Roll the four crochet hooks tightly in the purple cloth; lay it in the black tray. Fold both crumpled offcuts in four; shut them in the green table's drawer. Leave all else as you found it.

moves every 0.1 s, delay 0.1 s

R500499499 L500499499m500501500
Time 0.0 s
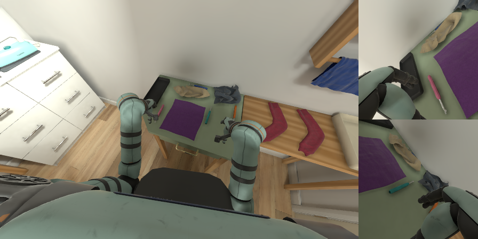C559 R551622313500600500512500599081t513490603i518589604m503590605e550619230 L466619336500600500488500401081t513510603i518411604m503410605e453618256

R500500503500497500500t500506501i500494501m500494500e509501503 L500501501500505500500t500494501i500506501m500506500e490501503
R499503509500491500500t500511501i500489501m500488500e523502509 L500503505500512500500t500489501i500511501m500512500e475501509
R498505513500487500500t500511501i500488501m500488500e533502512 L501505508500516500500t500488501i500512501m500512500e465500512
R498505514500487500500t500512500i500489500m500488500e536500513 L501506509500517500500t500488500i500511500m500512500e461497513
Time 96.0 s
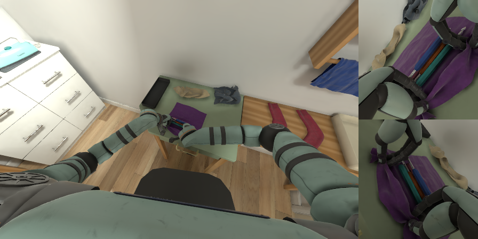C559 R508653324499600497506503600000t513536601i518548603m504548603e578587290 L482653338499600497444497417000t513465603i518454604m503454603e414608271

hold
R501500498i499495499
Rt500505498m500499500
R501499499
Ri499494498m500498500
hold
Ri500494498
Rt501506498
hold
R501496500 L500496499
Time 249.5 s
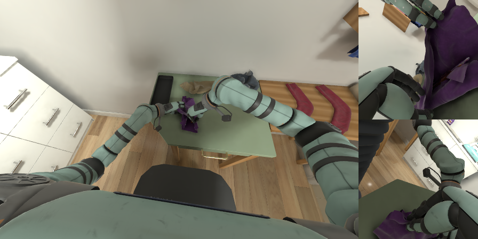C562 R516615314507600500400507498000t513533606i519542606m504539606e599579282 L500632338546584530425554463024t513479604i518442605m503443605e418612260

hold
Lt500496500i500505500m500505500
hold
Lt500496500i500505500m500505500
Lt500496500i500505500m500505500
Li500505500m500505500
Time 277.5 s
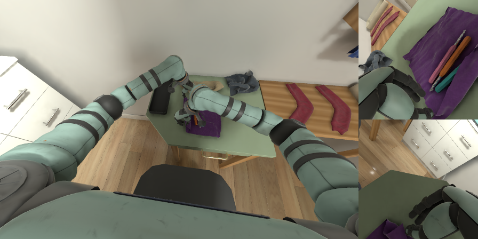C562 R505627316522598498403522512013t512526604i519553607m504551605e584585286 L510623354483598509401483501021t513477604i518445605m504444605e438580307

R500503498499500497500t501499500i499500499m500502500
R500505498500500498500
R500506499
R501507499500500499500
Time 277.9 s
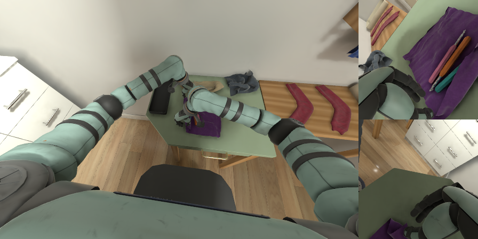C562 R505629315525597497404525511018t513524605i518555606m504554605e583584287 L510623354483598509401483501021t513477604i518445605m504444605e438580307

R501507499500500498500
R501506499
R503503498500500499500 L499498499
R506500498
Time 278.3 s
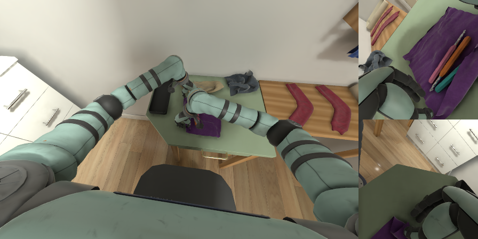C562 R506632315527596497404527511018t513524604i518554606m504554605e582586286 L510623354483598509401483501021t513477604i518445605m504444605e438580307

R508499498
R508499498
R508499498
R508498498
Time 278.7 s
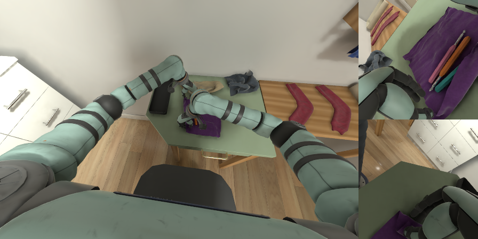C562 R509633315527596497405527511018t513524604i518554606m504554605e585586285 L510623354483598509401483501021t513477604i518445605m504444605e438580307

R507498498
R506499498
R504499499
hold
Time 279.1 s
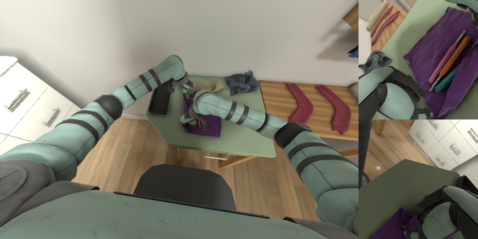C562 R512633315527596497405527511018t513524604i518554606m504554605e588585284 L510623354483598509401483501021t513477604i518445605m504444605e438580307

hold
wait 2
Rt500505500i500493500m500495500
hold
Rt500505500i500493499m500495500
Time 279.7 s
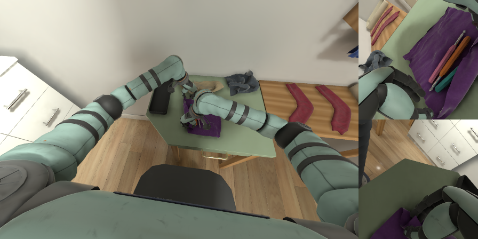C562 R512633315527596497405527511013t513526605i518552606m504552606e588585284 L510623354483598509401483501021t513477604i518445605m504444605e438580307

Rt500505500i500492499m500494500
Rt500505500m500495500
Rt500505500i500495500m500494500
Rt500505500i500495499m500494500
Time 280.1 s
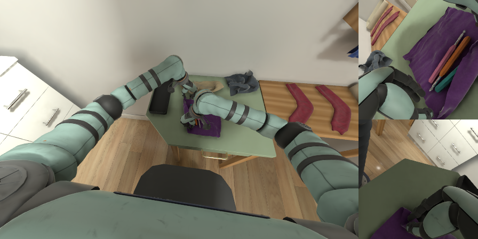C562 R512633315527596497405527511000t513532605i518543605m504546606e588585284 L510623354483598509401483501021t513477604i518445605m504444605e438580307

Rt500506500i500495499m500494500
Rt500506499m500495499
Rt500508499i499497499m500498499
Rt501509497i499494498m500497498
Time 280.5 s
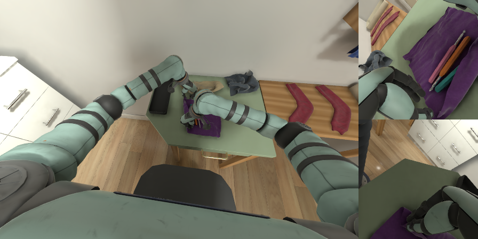C562 R512633315527596497405527511000t512533606i519541605m504541606e588585284 L510623354483598509401483501021t513477604i518445605m504444605e438580307

Rt501513496i498492497m500495498
Rt502516495i498489496m500493497
hold
Rt502516495
